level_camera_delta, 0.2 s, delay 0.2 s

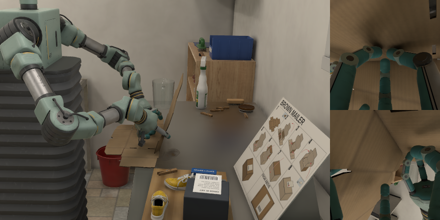R -16 540 1458, 43 58 69, -72 -23 65, 88, tips 0 -51 146, 45 26 147, -46 27 147. L -53 587 1554, 36 84 -40, 8 40 91, 10, tips 0 12 145, 12 -7 147, -12 -7 147. Base. Camera 1487, 1 30 95, 100 -2 0

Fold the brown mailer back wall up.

R488513501488496478498t500503501i501500500m500500500 L501509501500500500513t500520507i500500500m499499499 B500500500
